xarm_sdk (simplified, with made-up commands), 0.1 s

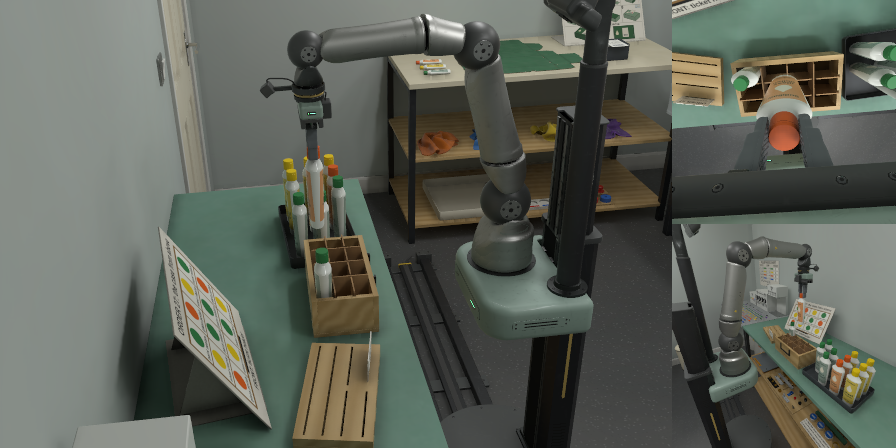R 488 20 404, 0 -1 -100, 0 -100 1, 28. Base. Camera 582 1543 1032, -8 -88 -47, -99 11 -4
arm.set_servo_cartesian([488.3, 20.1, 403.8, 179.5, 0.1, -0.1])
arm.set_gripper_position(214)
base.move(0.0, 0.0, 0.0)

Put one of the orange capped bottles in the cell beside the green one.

arm.set_servo_cartesian([485.9, 40.6, 403.8, 179.7, 0.2, -0.4])
arm.set_gripper_position(136)
